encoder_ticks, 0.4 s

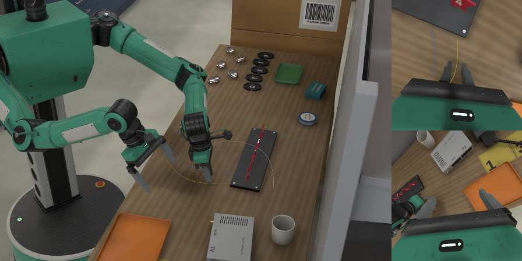R joints 75 -3 -32 52 -140 92 17, 827 6 1048, 34 31 -89, 29 -93 -22, 110. L joints 69 27 -63 69 -127 97 82, 756 242 875, 15 15 -98, 73 -68 0, 24. Torso joints 599. Camera 1825 -596 2005, -66 48 -57, 59 80 0
2898,2014,1687,2637,455,3092,2245,110,2830,2350,1334,2839,609,3149,2980,24,599

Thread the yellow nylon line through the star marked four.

2898,2014,1687,2637,455,3093,2245,110,2819,2333,1362,2769,670,3145,2939,13,599
